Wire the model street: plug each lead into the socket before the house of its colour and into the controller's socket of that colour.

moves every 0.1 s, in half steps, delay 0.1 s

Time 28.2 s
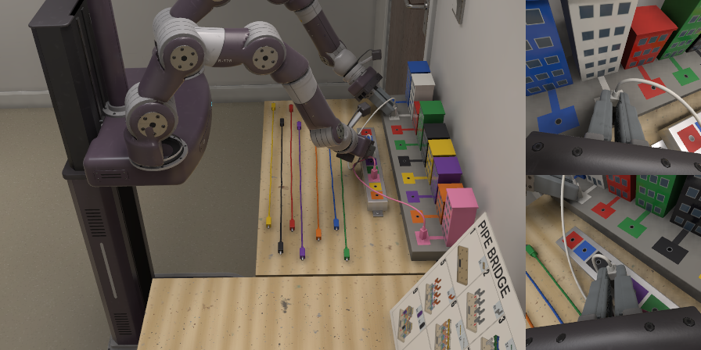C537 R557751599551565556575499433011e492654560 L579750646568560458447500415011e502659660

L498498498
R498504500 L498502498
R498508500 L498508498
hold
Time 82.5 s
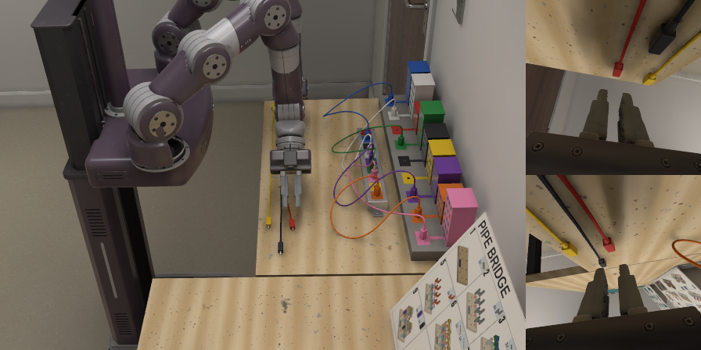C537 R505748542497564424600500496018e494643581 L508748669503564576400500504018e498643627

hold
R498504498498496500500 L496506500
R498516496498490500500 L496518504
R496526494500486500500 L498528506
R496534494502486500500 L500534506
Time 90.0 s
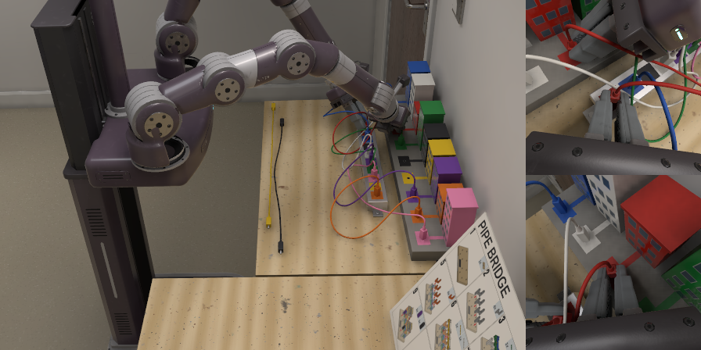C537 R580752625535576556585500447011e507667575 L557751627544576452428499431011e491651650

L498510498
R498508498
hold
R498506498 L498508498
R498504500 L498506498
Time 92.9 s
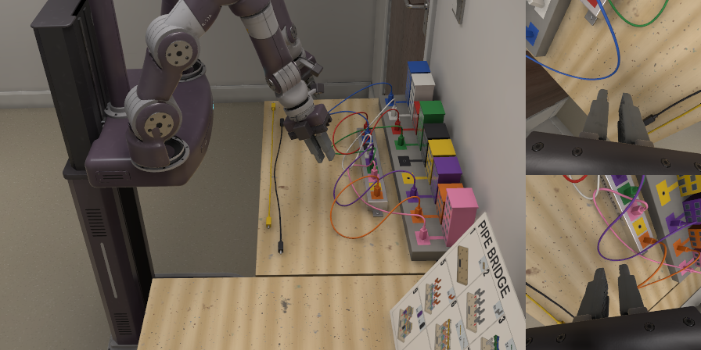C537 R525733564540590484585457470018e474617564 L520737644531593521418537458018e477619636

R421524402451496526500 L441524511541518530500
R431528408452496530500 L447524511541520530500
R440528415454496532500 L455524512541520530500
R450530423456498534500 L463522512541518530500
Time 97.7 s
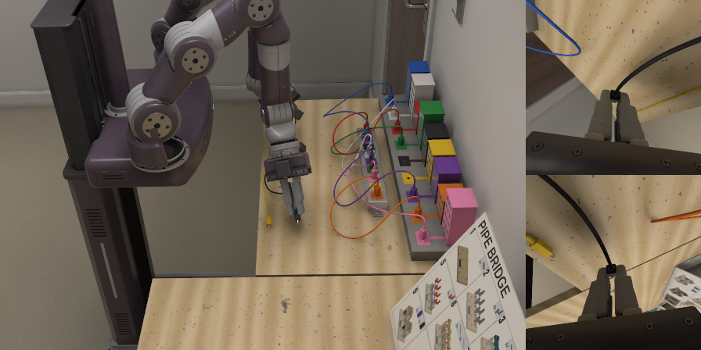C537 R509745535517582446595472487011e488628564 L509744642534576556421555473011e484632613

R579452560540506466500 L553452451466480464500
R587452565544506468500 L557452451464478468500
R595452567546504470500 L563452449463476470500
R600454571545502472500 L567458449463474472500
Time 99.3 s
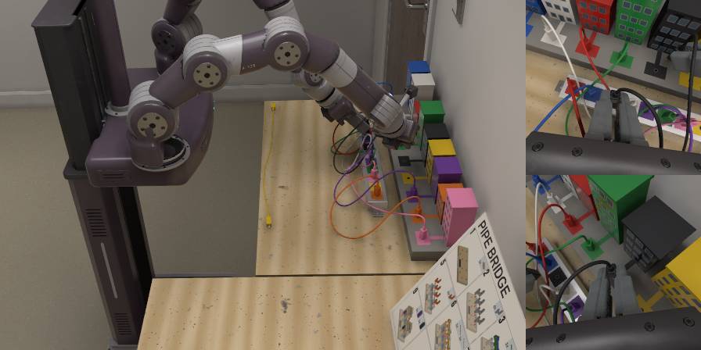C537 R578741589536576554585497447011e504651554 L554740608563577510513503401011e485636618

Re498526498 L494506502
R498500502500500500500
hold
hold
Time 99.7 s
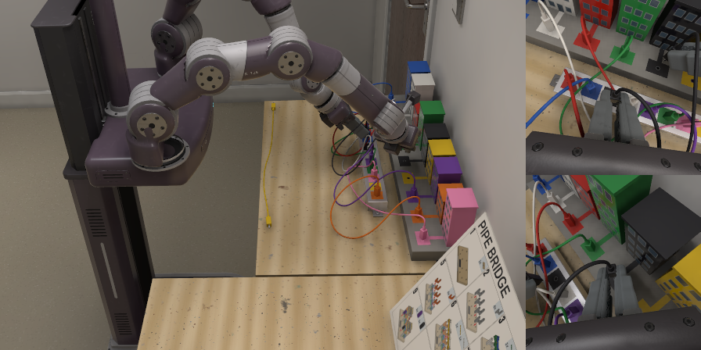C537 R579743589535575556585500447011e505655554 L553743608564576509515500401011e486638618

R496502500 L498502506
R496502498 L495504512500500502500
R496504498 L495510512
R496506498 L496518508498500502500
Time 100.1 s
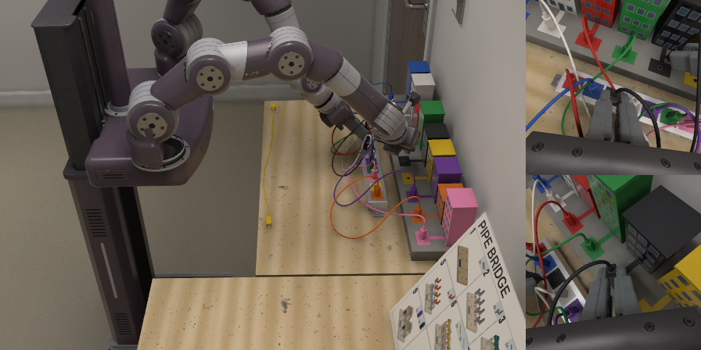C537 R578744589535575556585500447011e505655554 L553744610564577509515500401011e486639619

R498508498 L498522504
R498508500 L500518500
R496508500 L502510498
R496508500 L504502496
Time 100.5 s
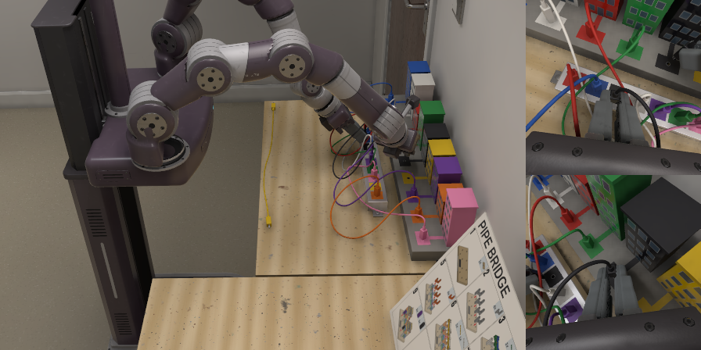C537 R578746589535575556585500447011e505656554 L553748611563577509515499401011e487642619

R498506500 L506498496
R498506500 L508498494
R498506500 L508498496
R498506500 L504498496
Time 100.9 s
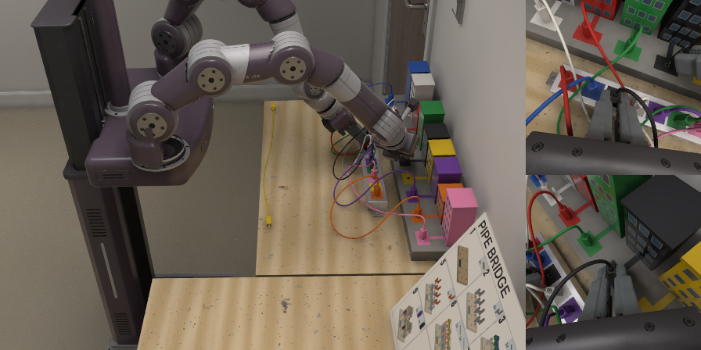C537 R578748589535575556585500447011e506658554 L555749610563577509515499401011e489643618

R498508500 L502500498
R498510500 L500504500
R498514500500500498500 L498512500
R498520500 L498520500
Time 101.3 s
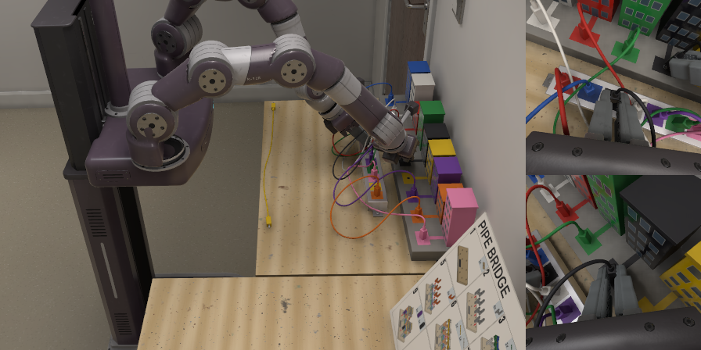C537 R578750589535575556585500447011e506659554 L556749609563577509515499401011e489644618

R500526500 L500528500
R500534500 L500534500
R500532502 L500530502
R500524500 L498524502500502506500
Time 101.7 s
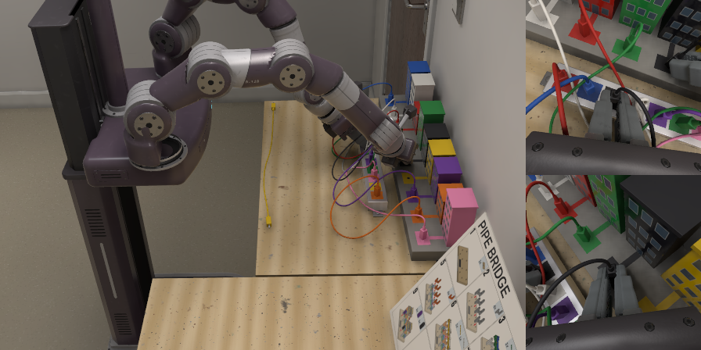C537 R578752589537574557585499447011e507662553 L556751609565576509515499401011e490647617

R500512500 L498512500
R498502500 L498502500
R498498500 L498498500
Re494510500
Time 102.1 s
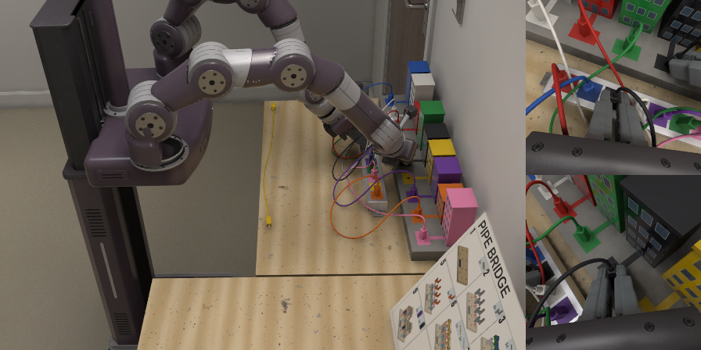C537 R578752589536575556585499447011e507661553 L556751609564577509515499401011e490646617

R498504500 L498504500
R498508500 L498508500
R498510500 L498510500
hold
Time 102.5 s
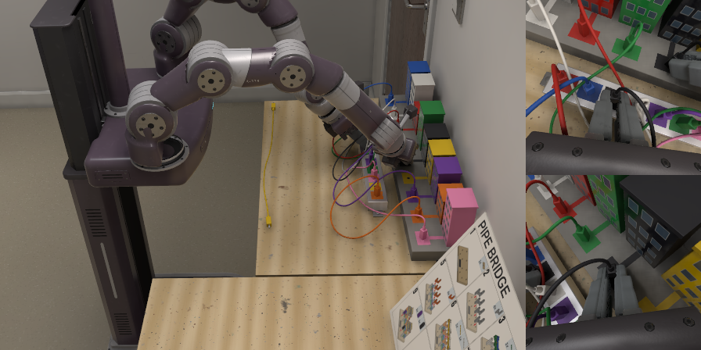C537 R578752589536575556585499447011e506662553 L556751609564577509515499401011e490646617

hold
R498506500 L498506500
R498502500498500502510 L498502500500500504510
R498502500498500502507 L498502500500500504507
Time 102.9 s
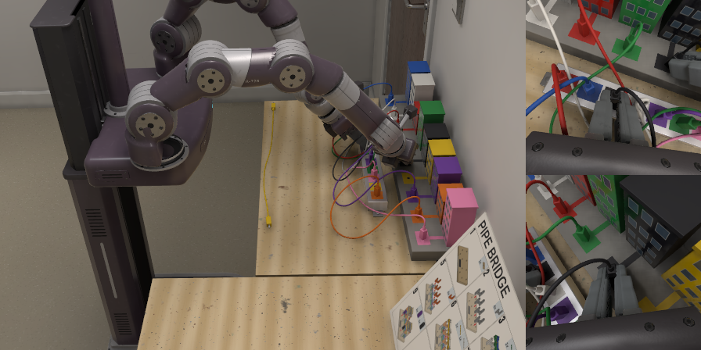C537 R578752589536575556585499447011e506662553 L556751609564577509515500401011e490646617

hold
R498498500500500500500
R496496500 L496496500
R494488494 L492488500
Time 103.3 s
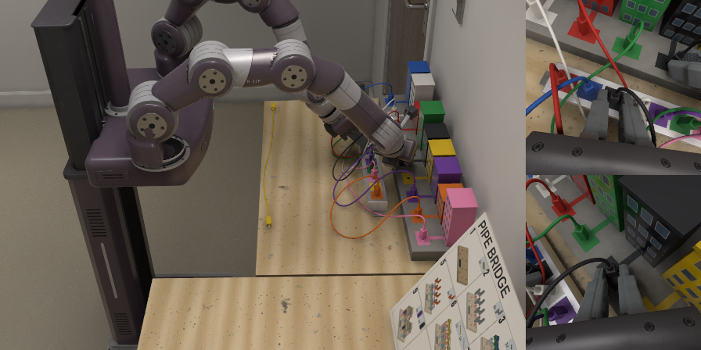C537 R578753589535575556585499447018e506662554 L556752609562578509515500401018e490646617

R491478490 L486478499
R487460483 L478460497
R485446479 L474448497502502500500
R483446477496504496500 L474454499510508501500
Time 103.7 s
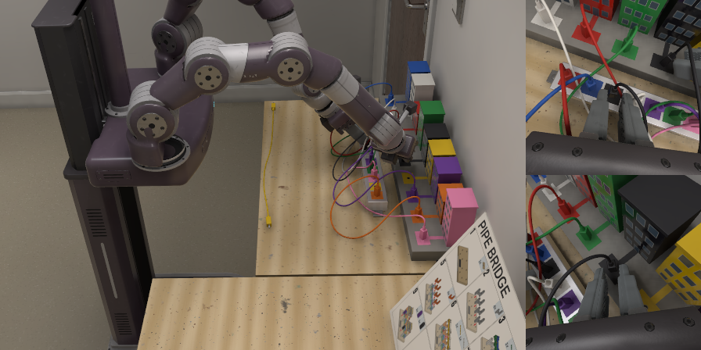C537 R576746586536575556585499447018e504657552 L553745608563577509514500401018e487641618

R481454477490508492500 L476466503518516503500
R473454475487510487500 L473468511526524507500
R461452474483512487500e440438505 L467468520532528510500
R445452473477512489500e425440508 L458470530537530512500
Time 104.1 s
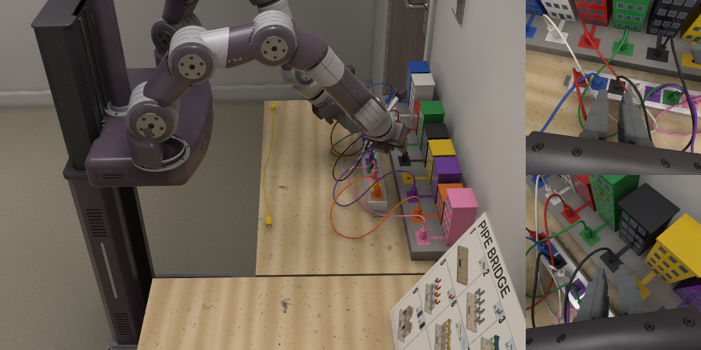C537 R571736580544576548581489442018e497645551 L547737610561578512500515401018e482633618

R429458474473510489500e421438512 L452476542541530512500e492480502
R419466476470508492500 L449484551541530514500
R411476475470506498500 L447490557541528518500
R405484475468504500500 L445496565543528520500
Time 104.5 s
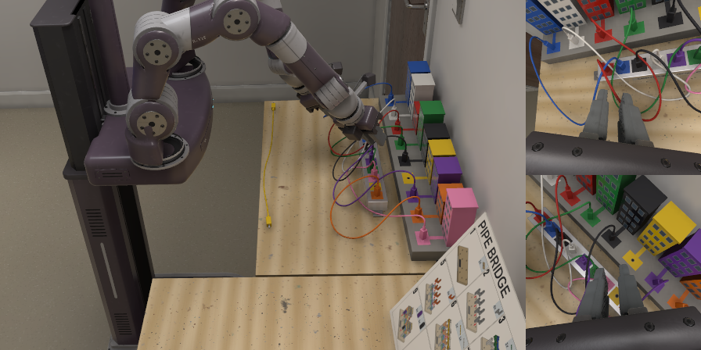C537 R556727575553580528575472440018e480631553 L537733619558579521475542413018e478625620

R399490475464500504500 L442500571543526522500
R395498475461498510500 L438506573541524524500
R397506473461496514500 L438510575541524528500
R399514469461494516500 L438514575539524530500
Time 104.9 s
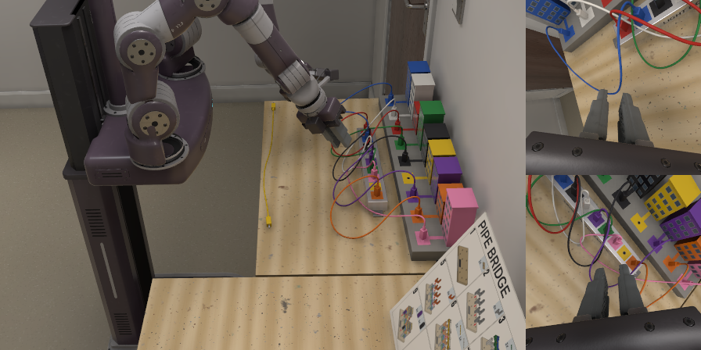C537 R534725569550587506576460450018e466620556 L524733634550579535450559437018e477622623

R402518465459492520500 L438518575538522532500
R404522463457490524500 L438518573536520534500
R410528461455490526500 L440520569534520538500
R418532462455488528500e514516539 L445522565532518540500
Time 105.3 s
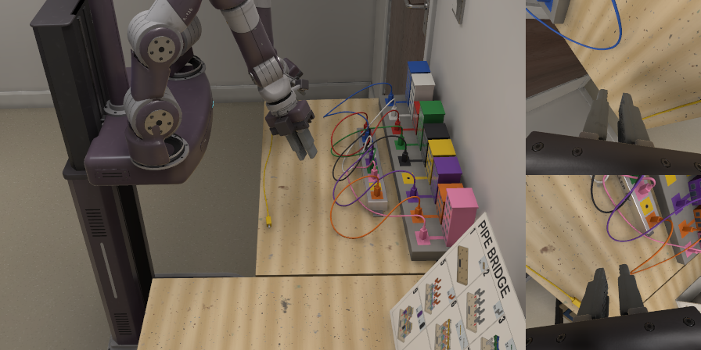C537 R514728562537591482585459467018e465612561 L511737650538579549427558464018e480623625

R426534460454488530500 L449524561530518540500
R434536461454490530500 L453524554528518539500
R446538463454490532500 L459522548524516541500
R456542466454492534500 L466522544522514541500
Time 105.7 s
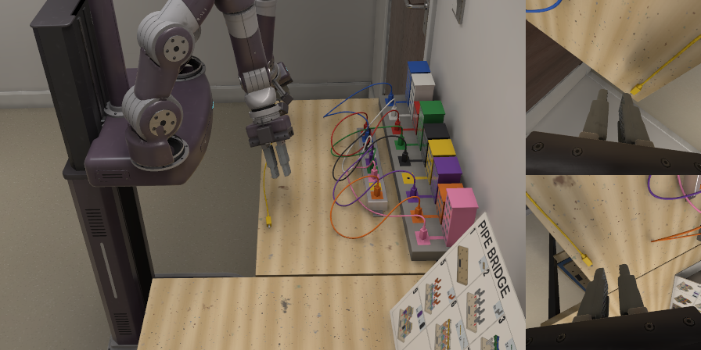C537 R499736554520586454595471487018e470617570 L501742663522576562408538487018e487629627

R464544468456494532500 L472522539520514541500
R473542475463496528500 L478520531516514537500
R483538479469498524500 L485516523512512533500
R489528485477500519500 L489512515509508524500
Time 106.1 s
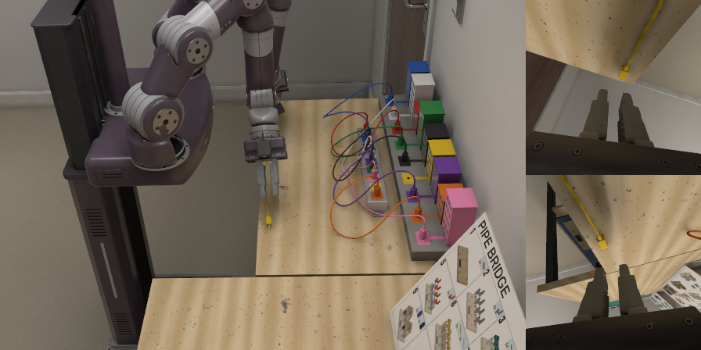C537 R492745548503571430600492496018e482633583 L496747671508571570400510501018e496636629

R492516492485502511500 L496506508505504514500
R496508496494500506500 L496502502502502506500
hold
L498498500
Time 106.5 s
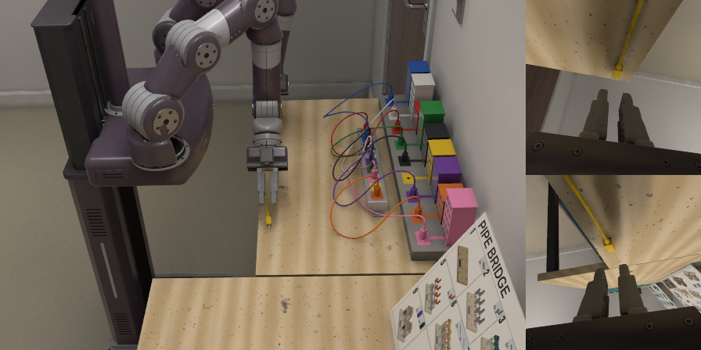C537 R491748546497564423600501496018e487642588 L495749673503569572400500504018e499640629

hold
R498500498 L500500500
R498510496500496498500 L498512502
R498522492500490500500 L498524504
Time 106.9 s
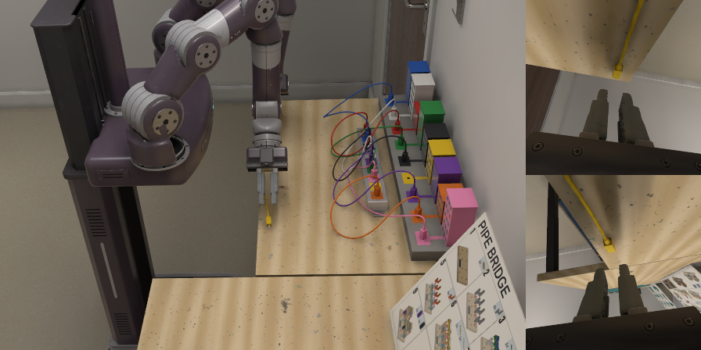C537 R491749546498564423600500497018e487642588 L495749673503570572400500504018e499640630

R498530492500488500500 L498532504
R498534492502490500500 L500534504
R498530494 L498528504
R498522496 L498520502
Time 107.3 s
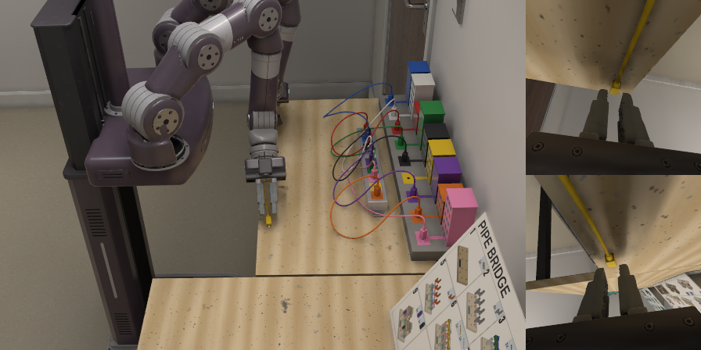C537 R491756544503564423600500504018e489648590 L495756674503569572400500504018e503647630

R498514498500500498500 L498512500
hold
L498500500
hold
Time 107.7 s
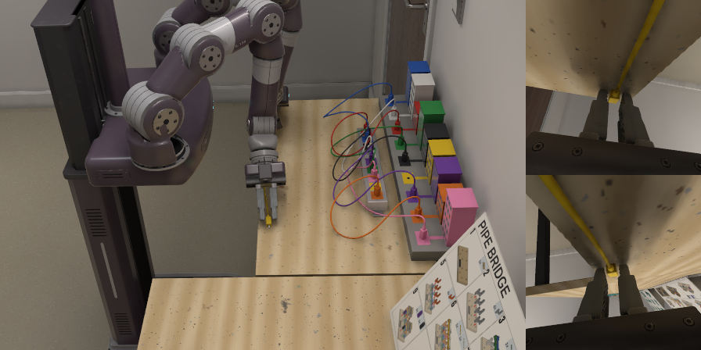C537 R491758544504564423600500505018e490652591 L495759674503569572400500504018e504651630

R498500500500500500482 L500498500500500500482
hold
L498498498
hold
hold
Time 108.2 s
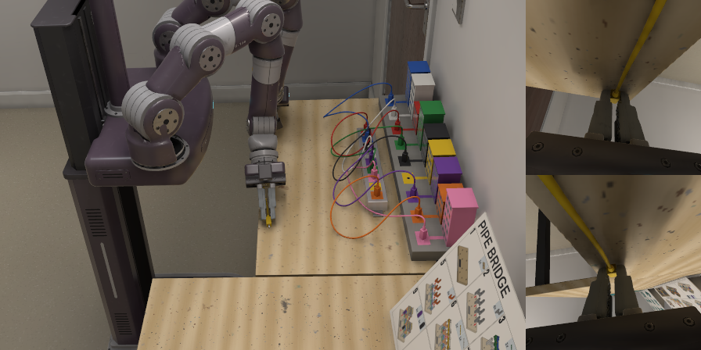C537 R491759544504564423600500504011e490652591 L495759675503570572400500504011e504651630

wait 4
L498498498
hold
hold
hold
R500488502508502494500 L501478490497498488500
R504476504519506489500 L503454480493498476500
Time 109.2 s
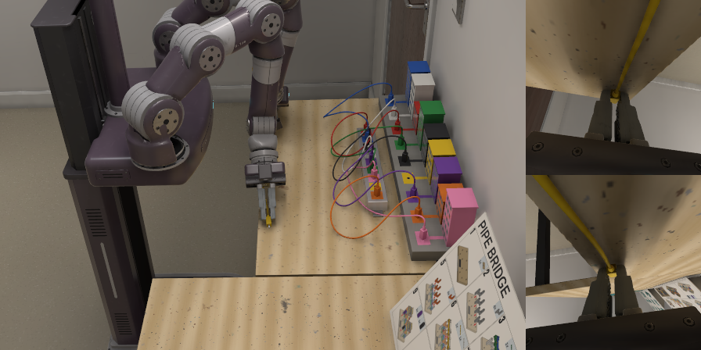C537 R491758544504565424600499504011e490652591 L495758674503570572400501504011e504651630

R508466506529510483500 L508438468490498467500
R513458511533512480500 L512428459486498461500
R523456513537516478500 L521422449480498457500e415412486
R533454514539520476500 L527422441474498453500
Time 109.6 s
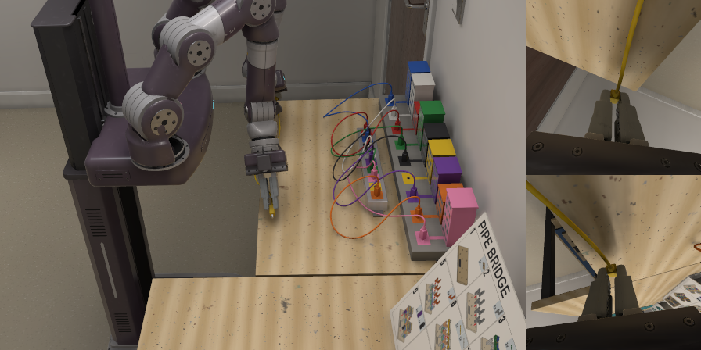C537 R494751546508579440599486495011e486638582 L498744666522573565404528501011e494636627

R545456514539522474500e476458459 L531430434472496455500e388428504
R555458517539522474500 L538434426468498456500e396442507
R565460519539520474500e461456436 L544442418464498460500e452470506
R573460520539518474500e472482465 L549446410462498462500e436464505
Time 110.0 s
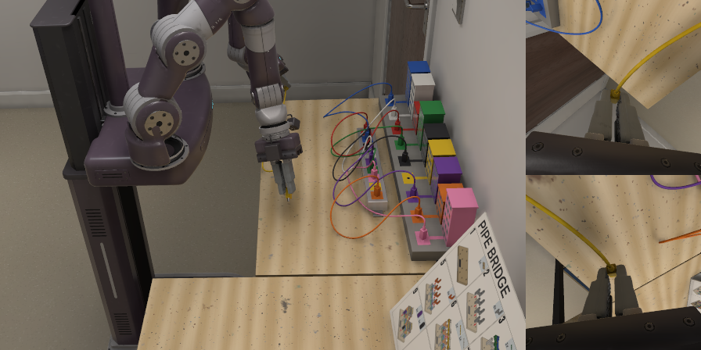C537 R505741550517591463592472473011e480622568 L505729651546574548419557489011e471620627

R583462520537516474500e476478455 L551452402460496464500e453486510
R589462523537514476500 L553456399456496468500
R599466525537510476500 L558466391453494472500
R605468527537508478500 L562472385451492473500
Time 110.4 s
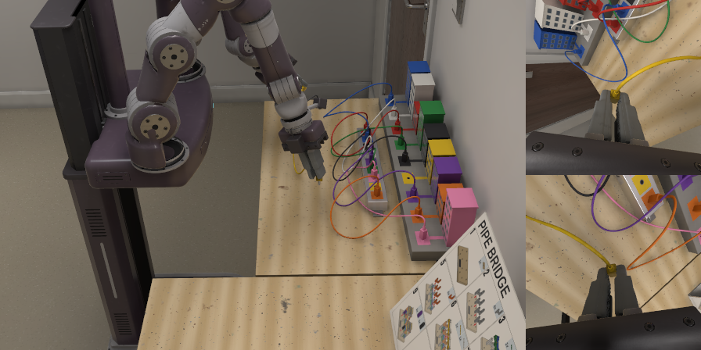C537 R524734554532594487581466453011e475617557 L516720630563572528436569466011e461613627

R609472532537504480500 L562480381449492479500
R610476534537500482500 L562488381451492483500e503526482
R608482534535498486500 L562496381451488487500
R606488535535496490500 L558506383450486493500
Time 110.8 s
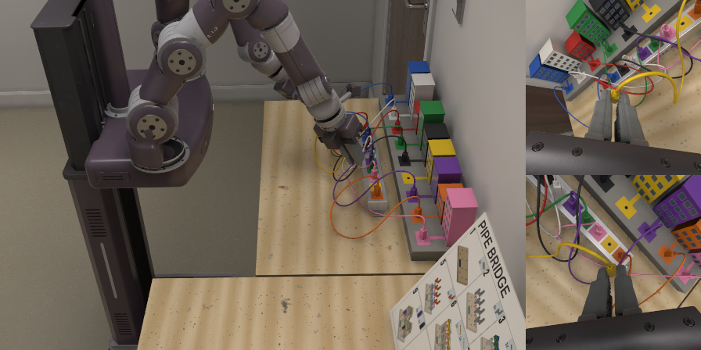C537 R547730560545589511575469442011e481620552 L530717605572569508449560438011e461616623

R602498535534492494500 L558522385450484497500
R594508535534490498500 L558536389450482501500
R582522532532488502500 L553554401452480506500
R567536529530486506500 L548568414454476508500
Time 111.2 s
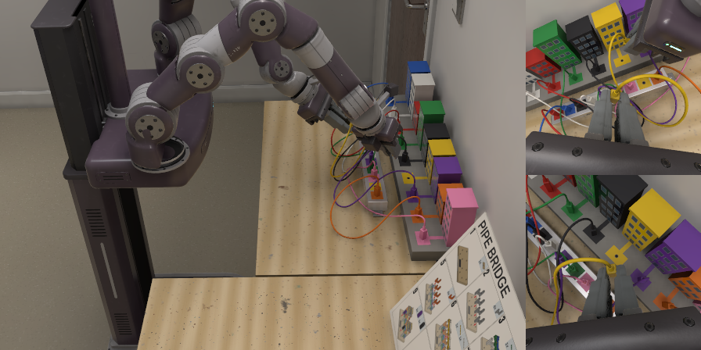C537 R569731567546582535578482440011e493630549 L542723580572569493460533414011e469626613

R543546522528486507500 L541576438458476508500
R521550513522488509500 L530576459466478508500
R508542508514492507500 L517560481476484507500
R500528504508496504500 L510540495486488505500
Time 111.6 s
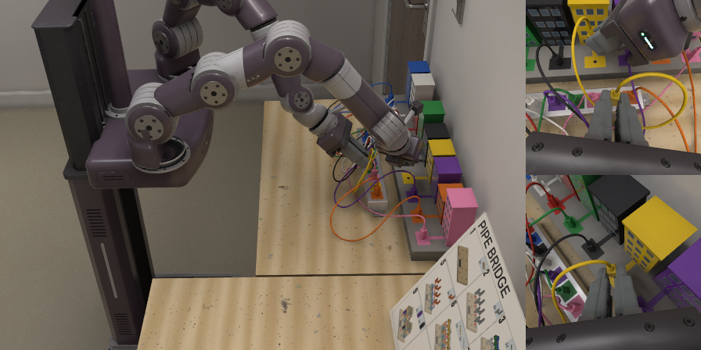C537 R577741571536577553584498446011e504647544 L551739568569571486475505403011e478641604

R496512504 L504520500
R496504504 L500506502498498500500
R498500502500500500500 L498500502498500500500
hold
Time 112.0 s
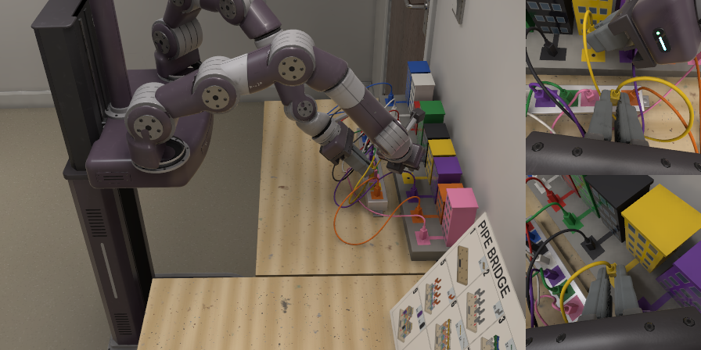C537 R577743571535576555584500447011e506652543 L552743567569571486479501402011e480646603

R498498502
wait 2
R498498504
L498498504
R498498504
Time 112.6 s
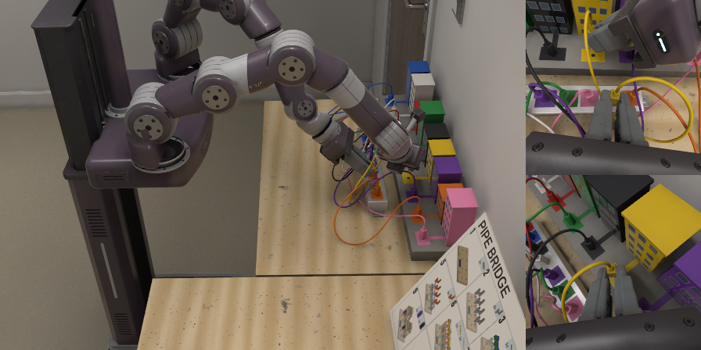C537 R577743571535576556585500447011e506652543 L552743567568571485479500402011e480646603

hold
hold
hold
R498502500 L504504500
